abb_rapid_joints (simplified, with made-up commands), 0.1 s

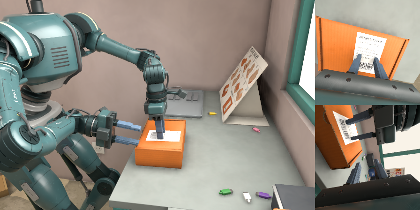R joints 56 45 -113 134 -42 -94 13, 400 -131 114, 98 8 -16, 16 3 99, 39. L joints 68 8 -78 86 62 -96 79, 456 -27 77, 9 2 -100, 8 -100 -1, 36. Torso joints 342. Base. Camera 646 -848 519, -22 90 -37, 97 23 -1
T_ROB_R: MoveAbsJ [55.5,44.9,-113.2,134.0,-41.6,-93.6,12.8], v10, fine, tool0;
T_ROB_R: g_MoveTo 39.1;
T_ROB_L: MoveAbsJ [68.1,7.9,-77.8,86.1,62.0,-96.3,78.6], v10, fine, tool0;
T_ROB_L: g_MoveTo 36.1;
Set_torso [342.4];
Set_base [0.0,0.0,0.0];

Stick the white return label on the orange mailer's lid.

T_ROB_R: MoveAbsJ [60.4,55.6,-115.5,134.0,-43.8,-84.6,18.8], v500, fine, tool0;
T_ROB_R: g_MoveTo 51.0;
T_ROB_L: MoveAbsJ [67.4,7.7,-78.4,85.1,61.5,-95.4,78.2], v40, fine, tool0;
T_ROB_L: g_MoveTo 36.3;
Set_base [0.1,0.0,0.0];
